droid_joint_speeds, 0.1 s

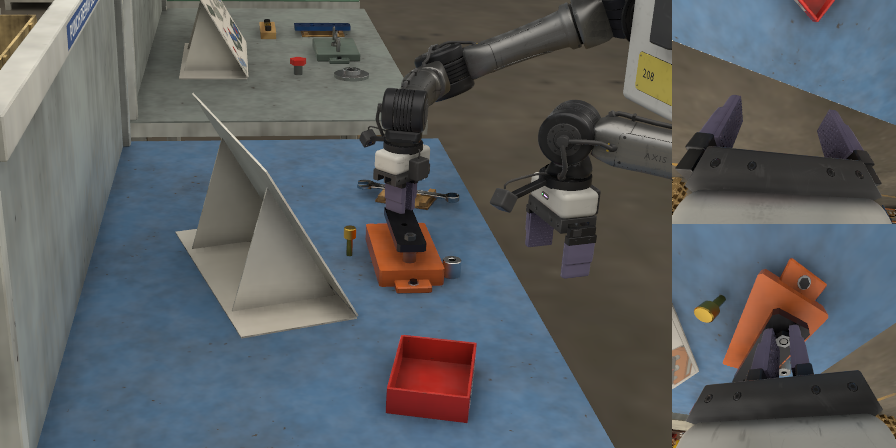R joints 64 25 -73 90 66 -95 121, 544 -97 86, 0 0 -100, -87 -50 0, 16. L joints 72 64 -71 106 83 -95 41, 491 369 191, 0 0 -100, 0 -100 0, 94. Torso joints 385. Base. Camera 1174 1531 787, -27 -88 -39, -96 29 2

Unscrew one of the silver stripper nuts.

[0.16, 0.01, -0.22, -0.03, 0.15, 0.15, -2.17, 1.00, 0.01, 0.00, 0.00, 0.00, 0.00, -0.01, -0.01, 0.00, -0.003, 0.000, 0.000, 0.00]
